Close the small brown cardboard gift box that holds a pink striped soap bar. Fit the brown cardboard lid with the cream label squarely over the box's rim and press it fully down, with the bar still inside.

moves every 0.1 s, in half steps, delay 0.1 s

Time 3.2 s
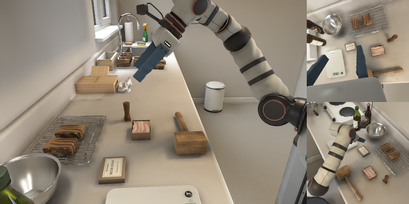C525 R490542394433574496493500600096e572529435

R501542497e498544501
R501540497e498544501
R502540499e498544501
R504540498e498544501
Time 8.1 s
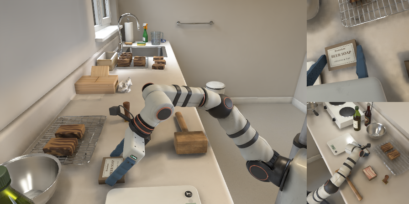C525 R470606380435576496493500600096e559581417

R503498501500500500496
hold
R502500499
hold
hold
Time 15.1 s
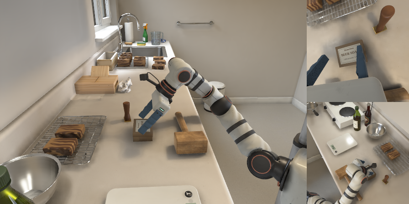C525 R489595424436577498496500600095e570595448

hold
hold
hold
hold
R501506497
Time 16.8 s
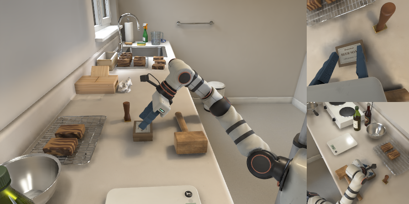C525 R491593424436576497496500600081e572592447

R540436500
R536446500
R529460499
R515478499
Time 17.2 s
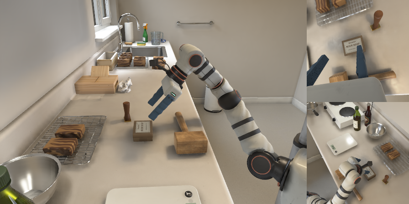C525 R500580424436576497496500600096e578585443

hold
hold
hold
hold
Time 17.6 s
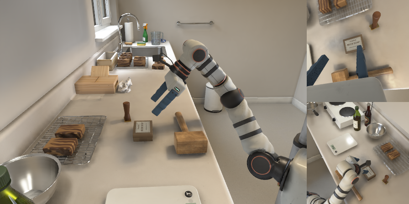C525 R501578424436576497496500600096e578584442

hold
hold
hold
hold
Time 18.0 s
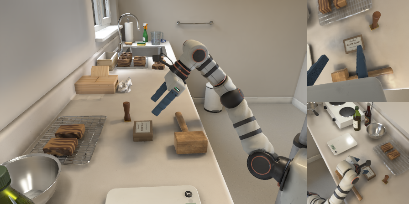C525 R501578424436576497496500600096e578584442

hold
hold
hold
hold
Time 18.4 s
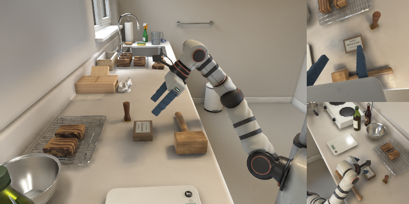C525 R501578424436576497496500600096e578584442

done
